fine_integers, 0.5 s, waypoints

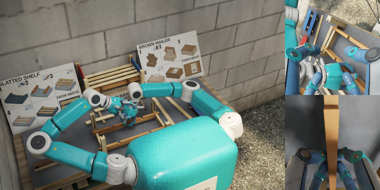R 435 85 70, -3 27 -96, -69 70 22, 14, tips 0 -14 122, 13 0 123, 0 13 122, -14 0 123. L 346 102 251, -4 -75 -66, -94 25 -23, 53, tips 0 33 123, 34 0 123, 0 -33 123, -33 0 123. Base. Camera -669 468 1293, 69 -30 -66, -41 -91 -2
43491,8526,6993,-11244,28202,4068,1411,0,-1428,12164,1256,0,12315,0,1323,12213,-1445,0,12256,34578,10159,25052,14034,-20371,8911,5338,0,3331,12272,3384,0,12281,0,-3347,12317,-3325,0,12299,0,0,0

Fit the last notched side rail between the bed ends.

43646,8584,6288,-11284,28275,3990,51,0,465,10908,-1536,100,10484,-200,-1575,9914,1557,100,10153,34580,10163,25052,14034,-20369,8911,5361,0,3333,12264,3401,0,12279,0,-3373,12323,-3276,0,12291,-12,1,0
